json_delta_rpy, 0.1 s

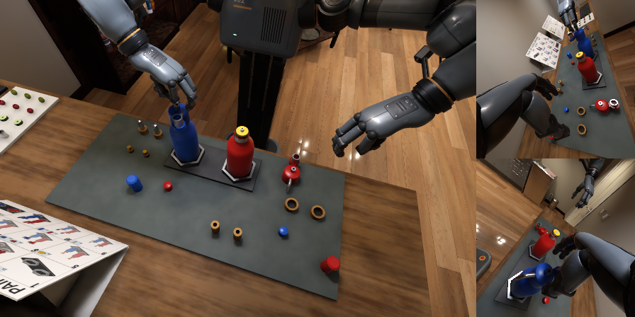R 509 -119 283, 0 1 -100, 13 99 1, 67, tips 17 5 123, 27 88 125, 6 89 125, -13 40 66. L 539 319 309, 0 0 -100, -51 86 0, 68, tips 16 -4 123, 27 -89 124, 6 -89 125, -13 -41 66. Base. Camera 910 147 704, -54 -13 -83, -28 96 4

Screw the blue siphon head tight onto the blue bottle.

{"right": {"position": {"x": 0.2, "y": -0.7, "z": -9.8}, "rotation": {"roll": -0.2, "pitch": 0.2, "yaw": 0.3}}}
